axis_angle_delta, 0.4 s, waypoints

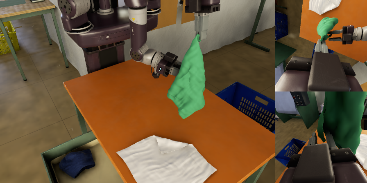R 508 73 1012, 84 50 -23, 51 -86 0, 33. L 540 63 1185, 22 -7 -97, -97 -15 -21, 2. Base. Camera 992 -461 1481, -67 41 -62, 54 84 -3

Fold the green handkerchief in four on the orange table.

right position: 0.0 0.0 0.0; gripper: 2.8
left position: 0.0 0.0 0.0; gripper: 0.3
base: 0.0 0.0 0.0
